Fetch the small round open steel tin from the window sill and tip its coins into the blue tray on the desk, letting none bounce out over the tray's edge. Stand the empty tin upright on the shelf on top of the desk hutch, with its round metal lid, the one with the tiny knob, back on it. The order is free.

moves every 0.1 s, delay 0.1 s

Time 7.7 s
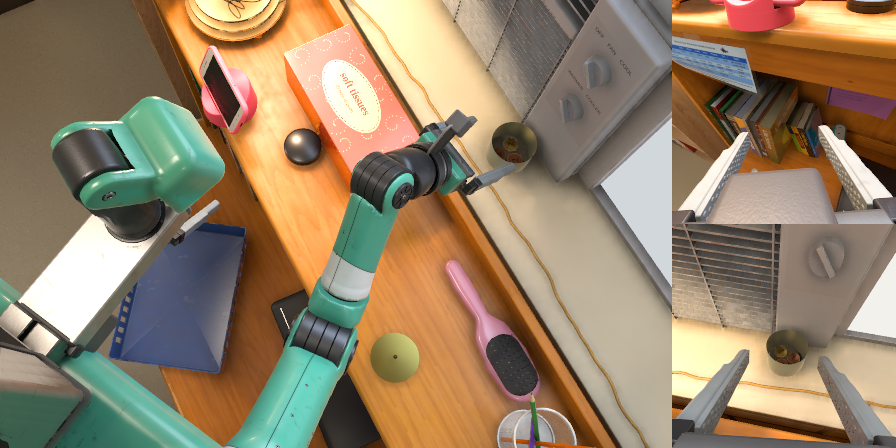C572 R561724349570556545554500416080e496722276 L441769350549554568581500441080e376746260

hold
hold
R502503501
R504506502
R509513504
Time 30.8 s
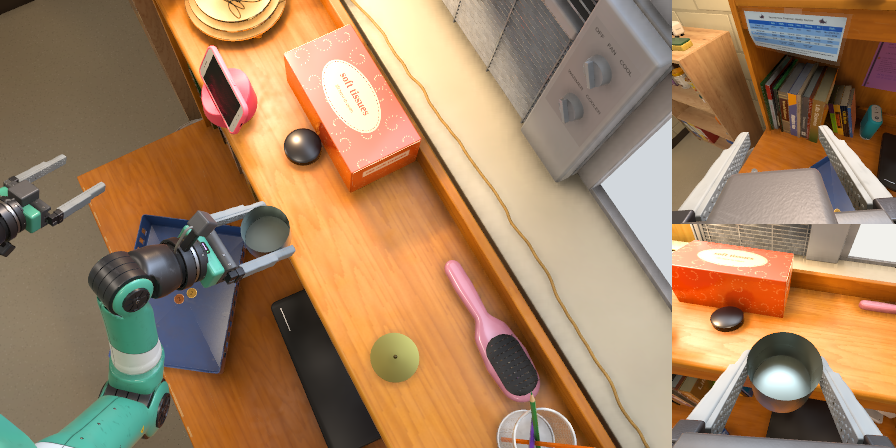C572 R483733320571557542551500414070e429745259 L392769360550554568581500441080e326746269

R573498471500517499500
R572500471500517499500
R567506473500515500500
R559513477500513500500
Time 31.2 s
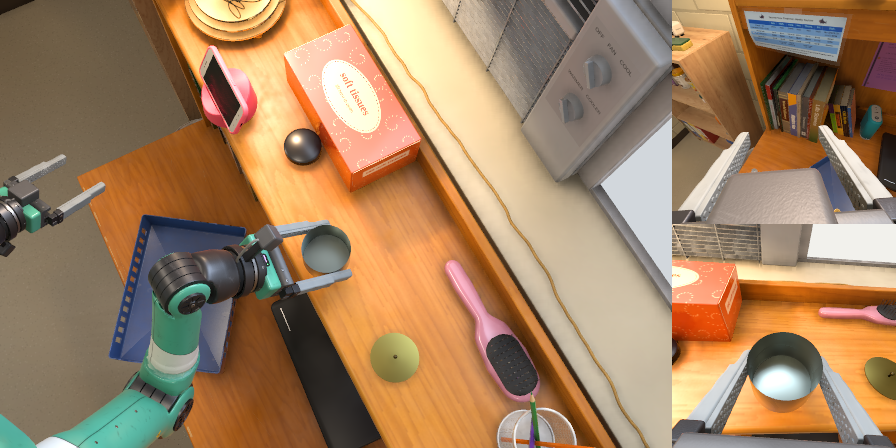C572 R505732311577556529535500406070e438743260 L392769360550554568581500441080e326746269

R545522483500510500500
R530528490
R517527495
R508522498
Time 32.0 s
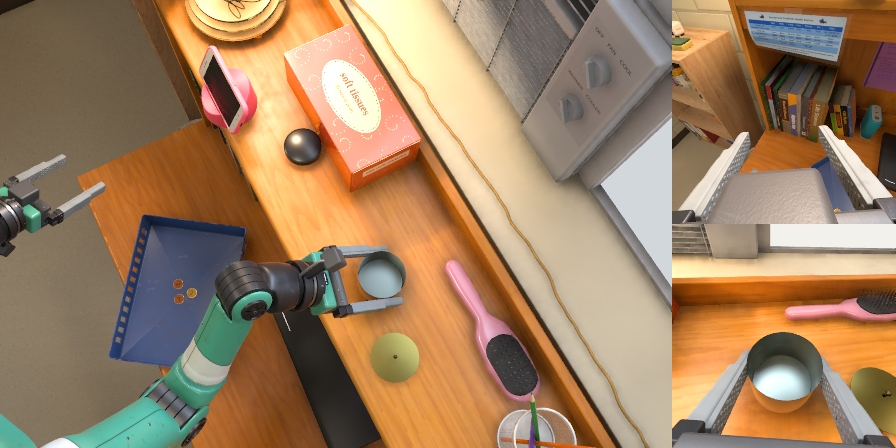C572 R523743304580556519523500403073e442744256 L392769360550554568581500441080e326746269

hold
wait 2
R497497499
R493493498
R485485496
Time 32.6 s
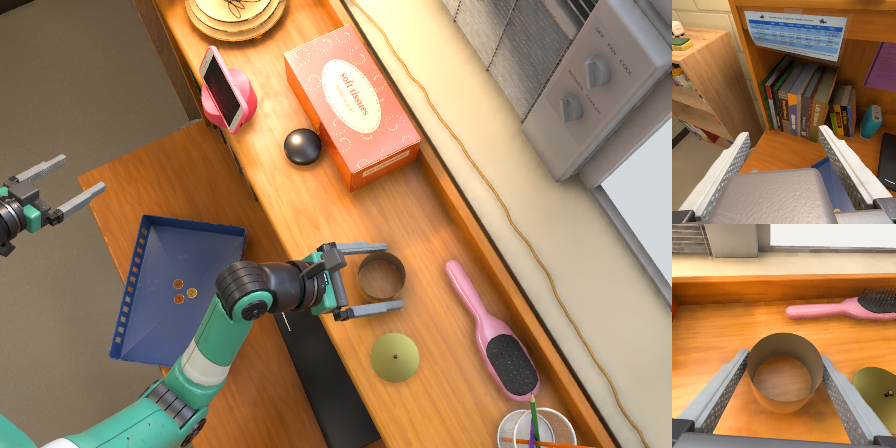C572 R523744304580556519523500403080e442744256 L392769360550554568581500441080e326746269

R479478494
R475474490500501500500
R475472486500501499500
R485477476500503498500
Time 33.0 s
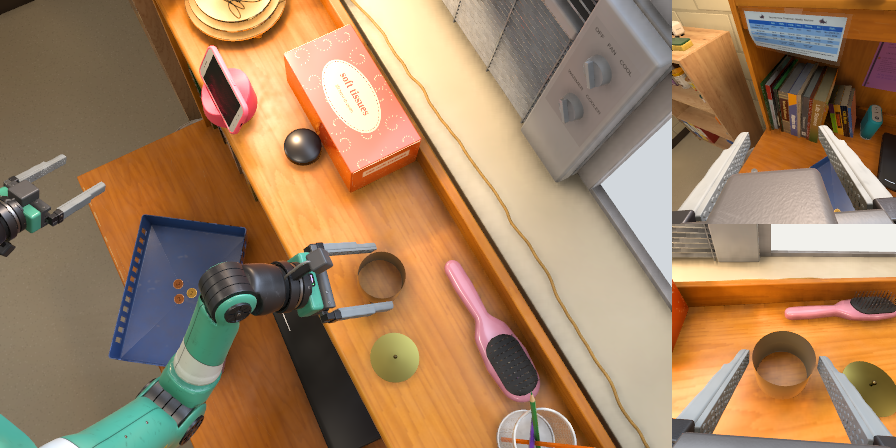C572 R518738303580556519523500403080e441744256 L392769360550554568581500441080e326746269

R497483466501504496500
R510489454501506494500
R518493446501507493500
R521496444501507493500
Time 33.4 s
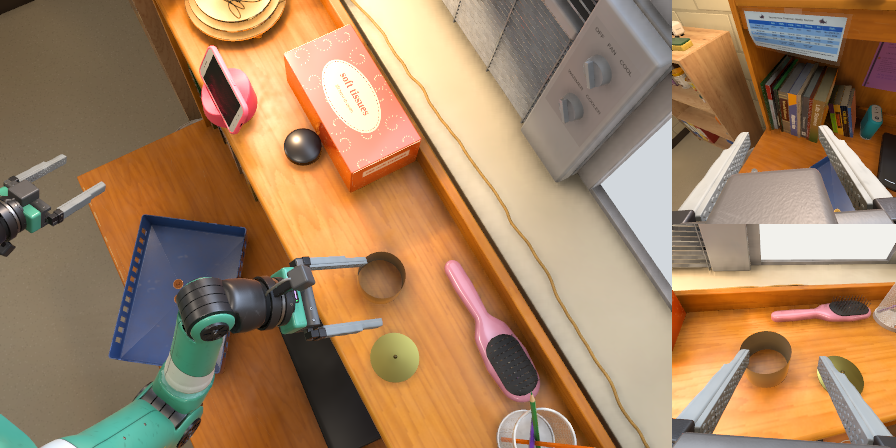C572 R515732294583553517520500402080e440745254 L392769360550554568581500441080e326746269

R521500448501507493500
R516509459
R511518472500504496500
R506521484
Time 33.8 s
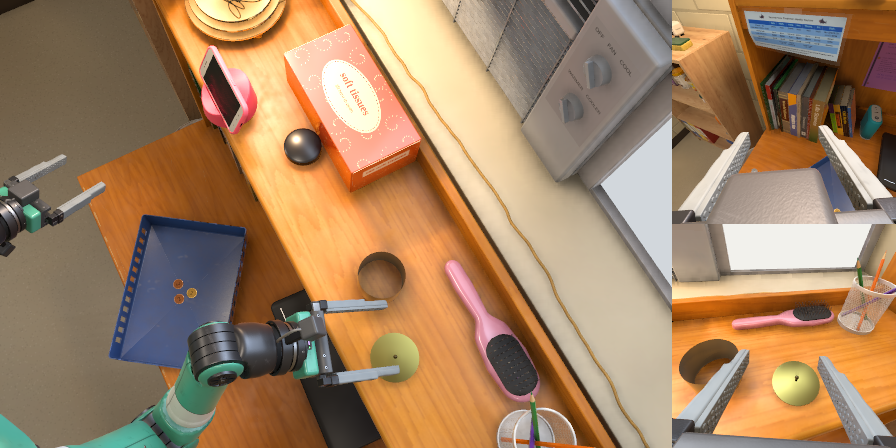C572 R521732278587547512513500401080e437748245 L392769360550554568581500441080e326746269

R502520492
R501513497
hold
hold
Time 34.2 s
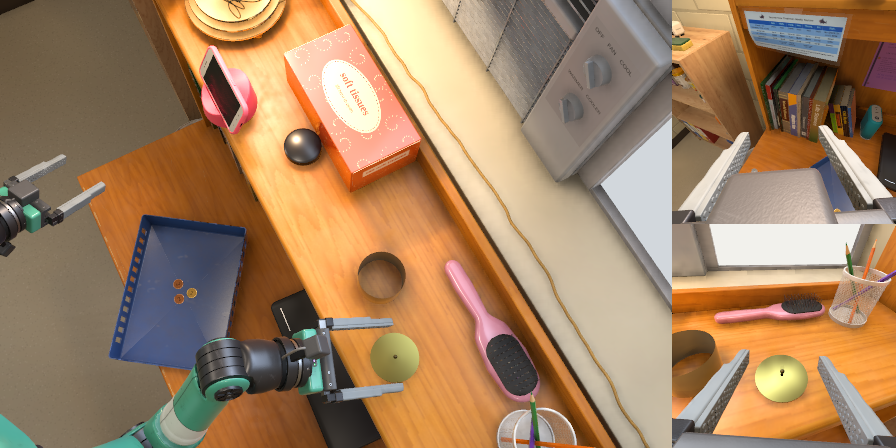C572 R522738274588546510511500401080e433749240 L392769360550554568581500441080e326746269

hold
hold
R501502500500500500460
R502505500500500500460
R503510501500500500460
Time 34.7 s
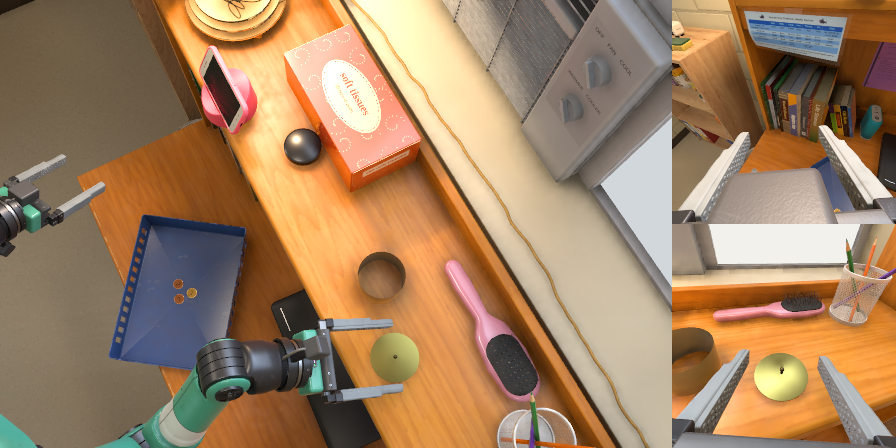C572 R523738274588546510511500401080e432749240 L392769360550554568581500441080e326746269

R504513501500500500460
R504513501500500500464
R504512500
R503509500
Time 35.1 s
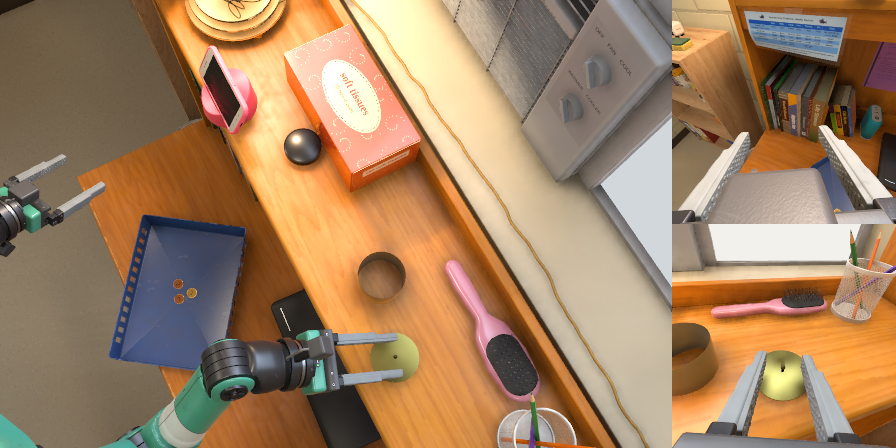C572 R524742274588546510511500401034e431750239 L392769360550554568581500441080e326746269

R502507500
hold
hold
hold
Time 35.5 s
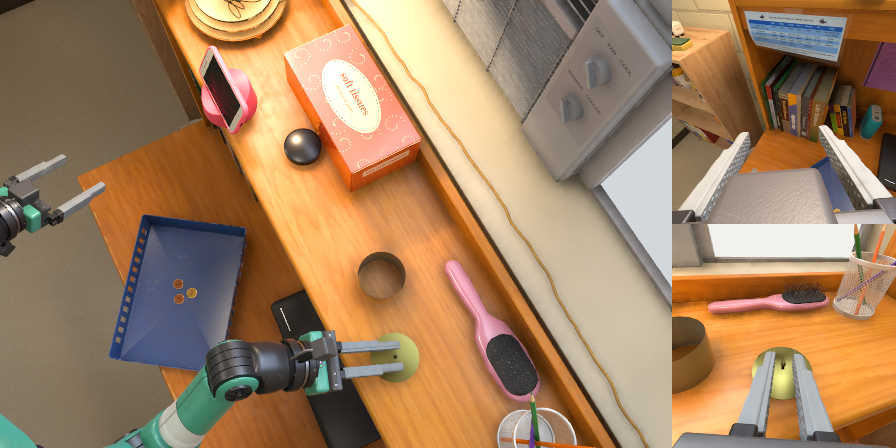C572 R524744274588546510511500401020e430750238 L392769360550554568581500441080e326746269

R500500500500500500480
hold
hold
hold
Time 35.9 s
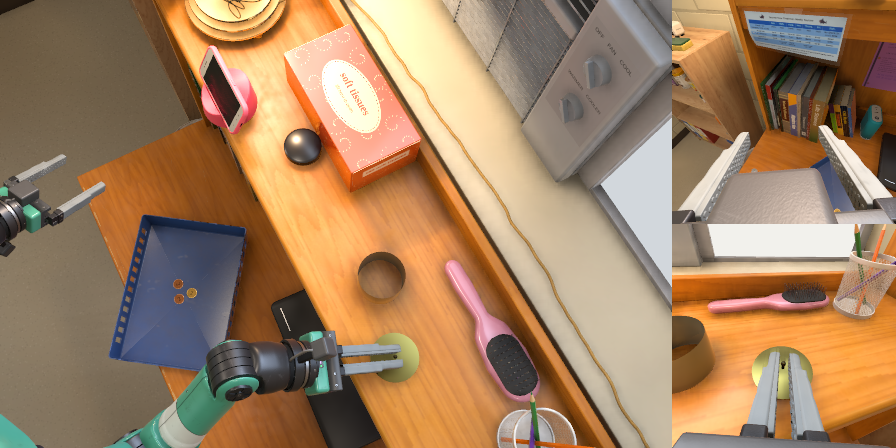C572 R524744274588546510511500401005e430750238 L392769360550554568581500441080e326746269

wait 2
R500496500
R500492500
R500482500
R500473502
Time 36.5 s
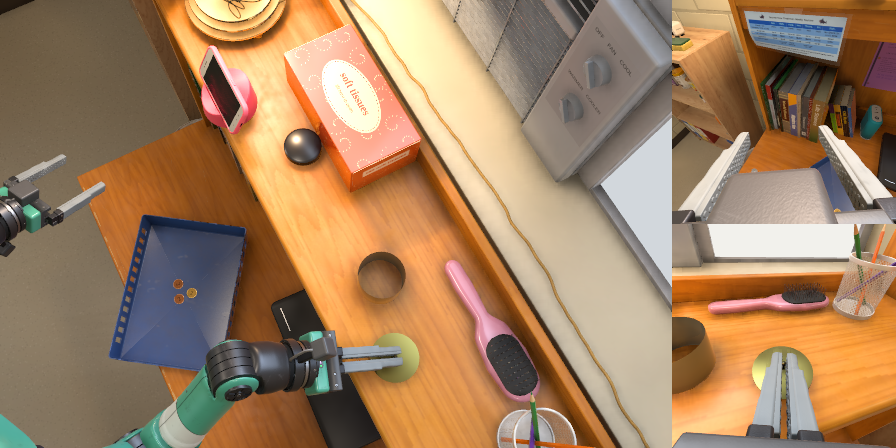C572 R524743274588546510511500401004e431750238 L392769360550554568581500441080e326746269

R499465507500499500500
R497462515500498501500
R494469527500497502500
R491479540499495503500
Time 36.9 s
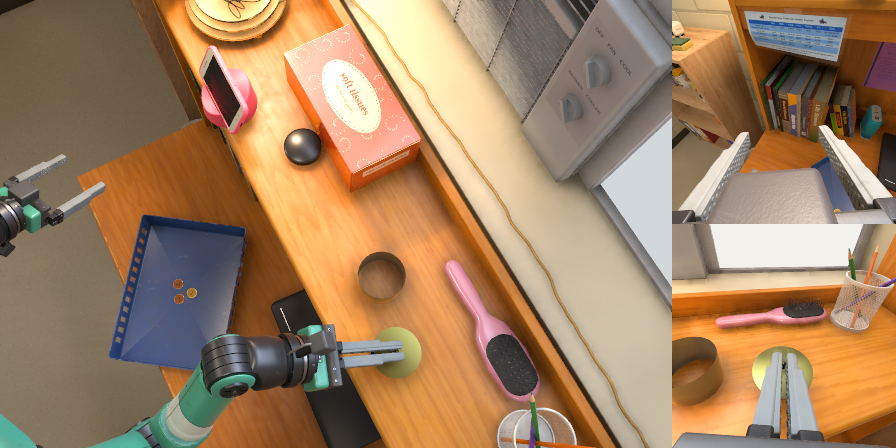C572 R524734275588546511512500401004e436748243 L392769360550554568581500441080e326746269

R489490551499494504500
R488497555499493505500
R488500553499493505500
R489501546500494504500
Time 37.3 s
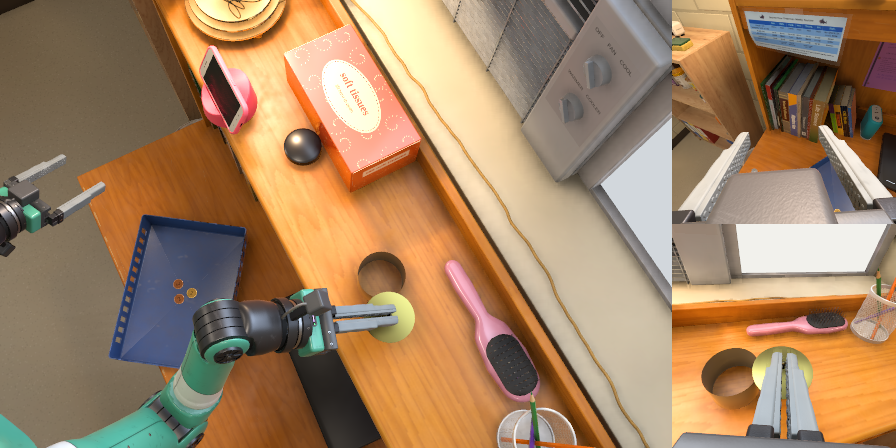C572 R522729289586549515517499401004e442745253 L392769360550554568581500441080e326746269

R491501535500495503500
R494501524
hold
hold
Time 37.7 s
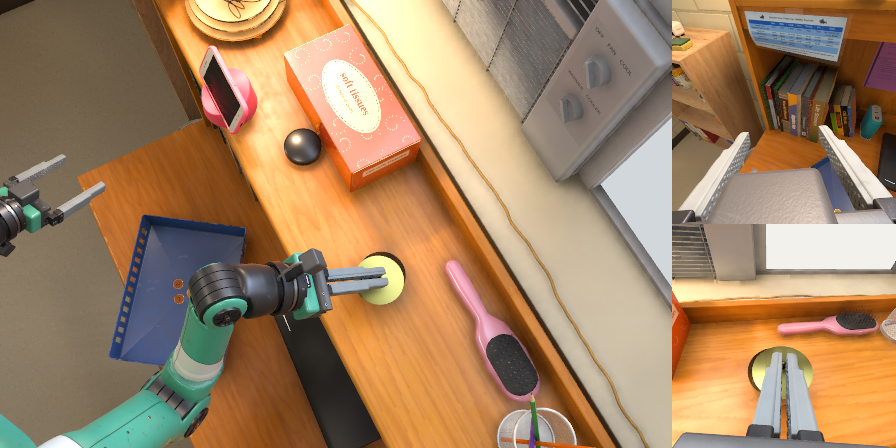C572 R519730301583552519522500403004e443742259 L392769360550554568581500441080e326746269

R500500502
R500500501
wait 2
R502504501
R503507501
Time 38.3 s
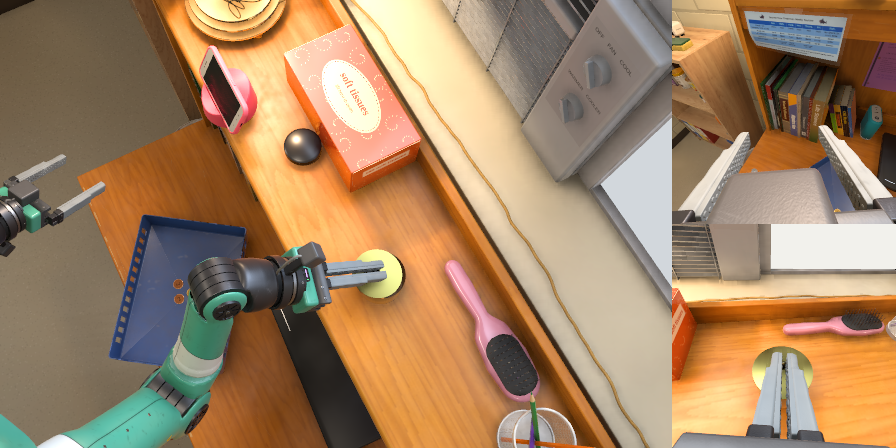C572 R518730303583553520523500403004e443742260 L392769360550554568581500441080e326746269

R504509501
R503509501
R504506501
R504504501500500499500
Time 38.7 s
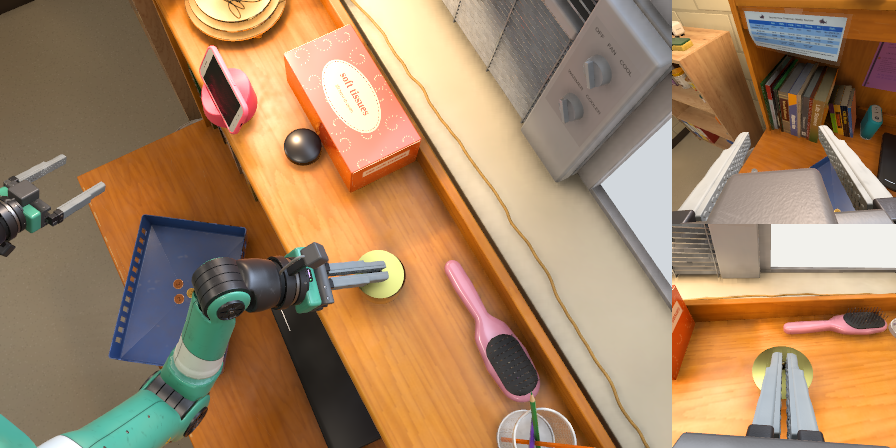C572 R519732303583553520523500403004e442742259 L392769360550554568581500441080e326746269

R503502501501500498500
R502502501501499496500
R501502500501499495500
R500502500501500494500
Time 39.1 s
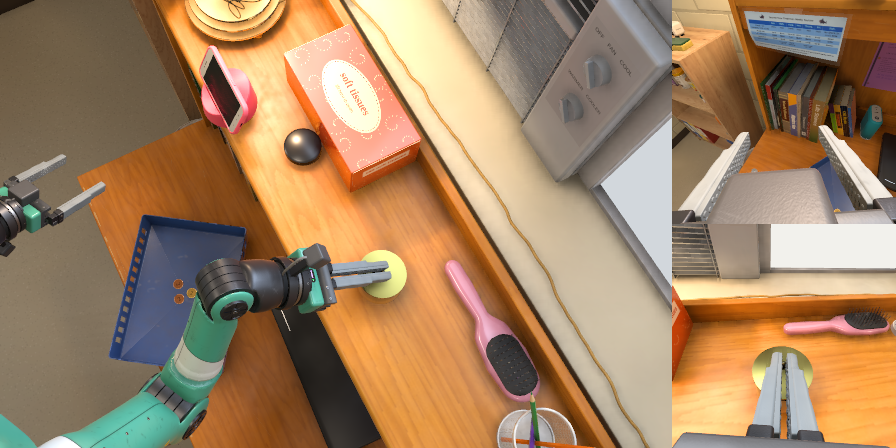C572 R520733303583551520523500403004e442743258 L392769360550554568581500441080e326746269

R500503500
R500503500501500497500
hold
R500501500
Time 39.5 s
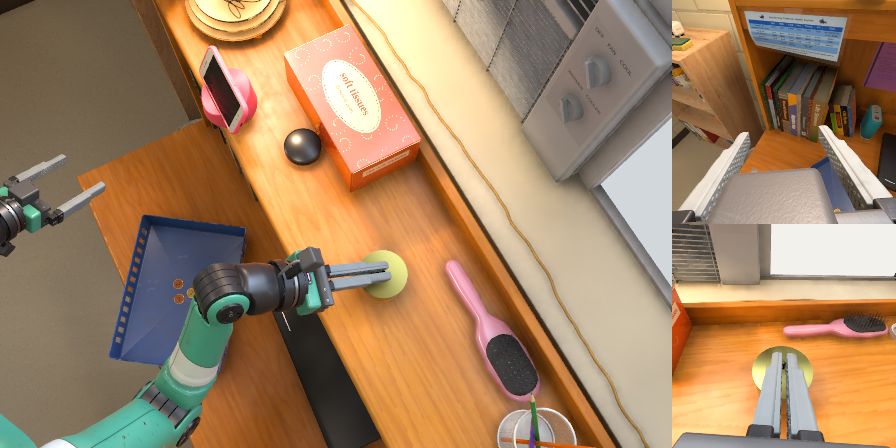C572 R521733303586546520523500403004e439744255 L392769360550554568581500441080e326746269

hold
hold
R500501500500500500518
hold
hold
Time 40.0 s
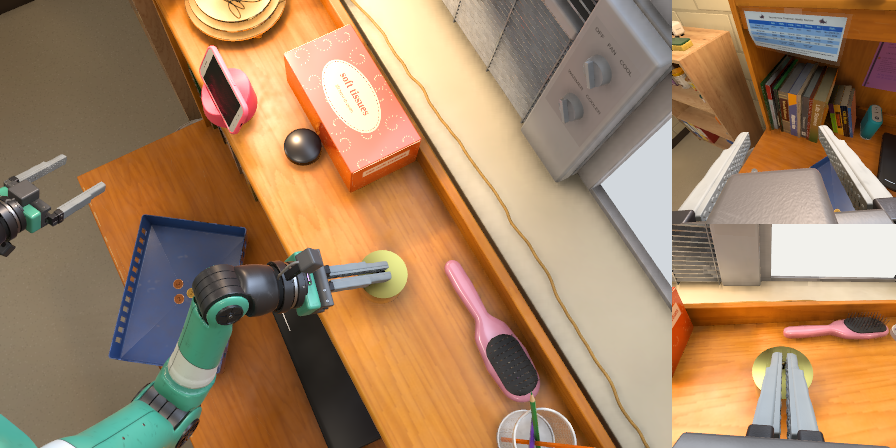C572 R521733303587545521524500403006e439745255 L392769360550554568581500441080e326746269

hold
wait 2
R499498500
R497494499
R493487498500500500540
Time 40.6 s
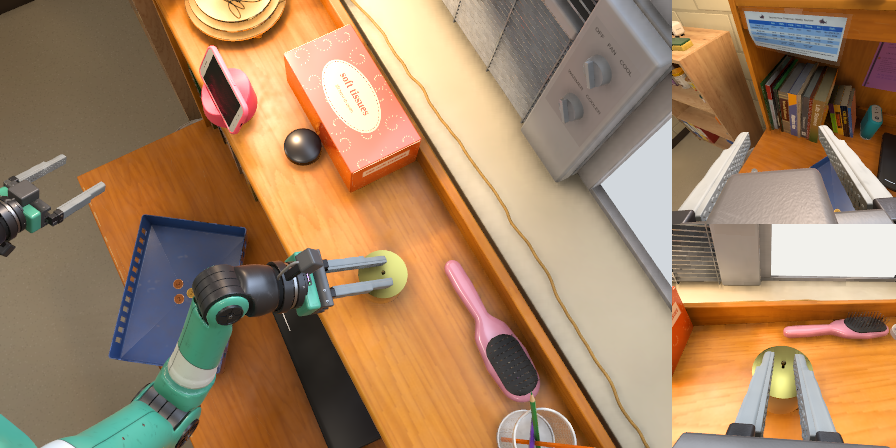C572 R520733303587545521524500403022e439745255 L392769360550554568581500441080e326746269

R486478496500500498540
R479473495501500496540
R472472493501500494540
R472476493502500494539
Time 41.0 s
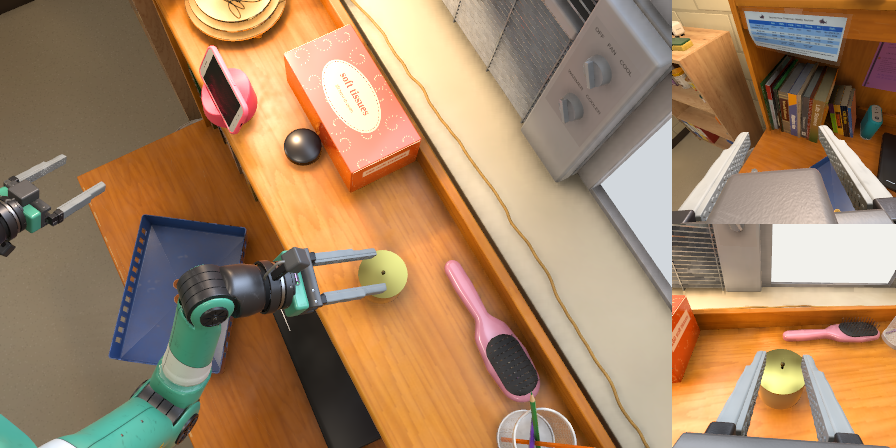C572 R516727302588543521524500403048e439744256 L392769360550554568581500441080e326746269

R477482494501500495500
R485489496
R492494497
R496497499500501499500
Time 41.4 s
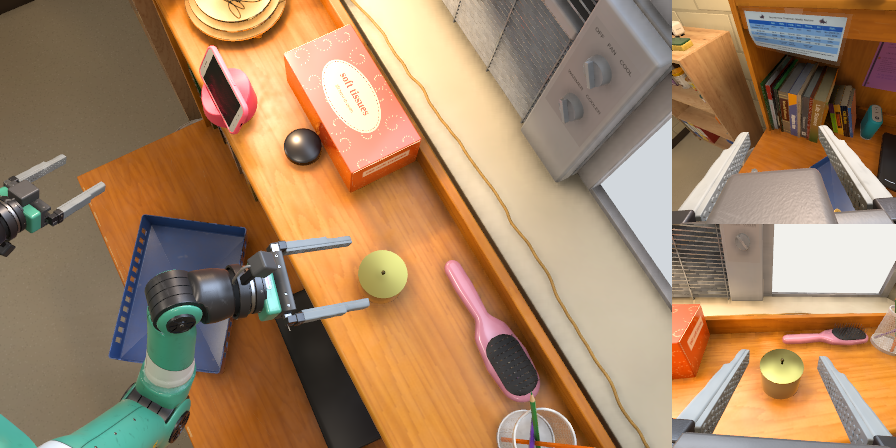C572 R509722301590538522524500403080e435745256 L392769360550554568581500441080e326746269

hold
hold
hold
hold
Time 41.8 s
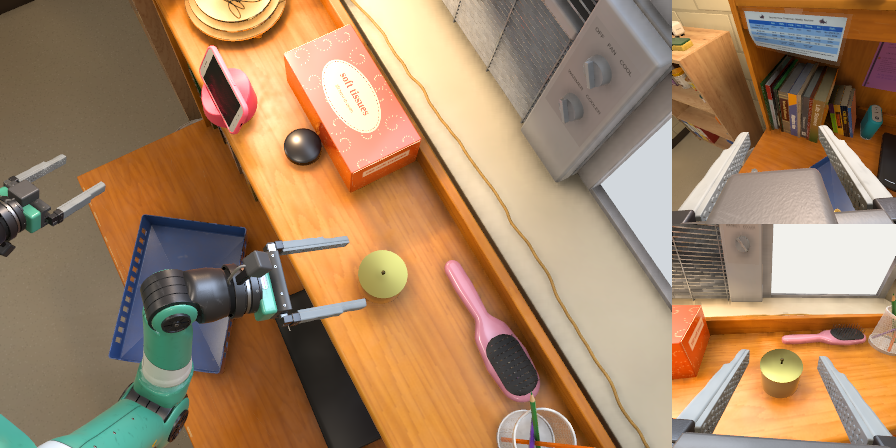C572 R508721301590538521523500403080e435745256 L392769360550554568581500441080e326746269

hold
hold
hold
hold
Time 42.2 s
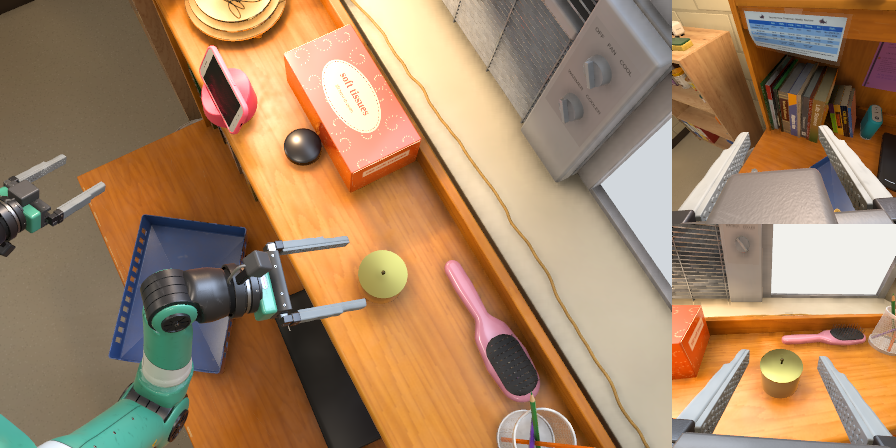C572 R508721301590538521523500403080e435745256 L392769360550554568581500441080e326746269

hold
hold
hold
hold
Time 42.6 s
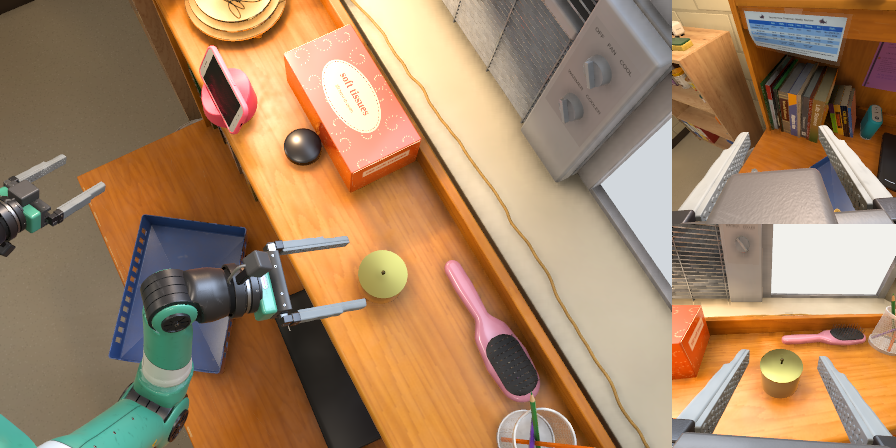C572 R508721301590538521523500403080e435745256 L392769360550554568581500441080e326746269

done
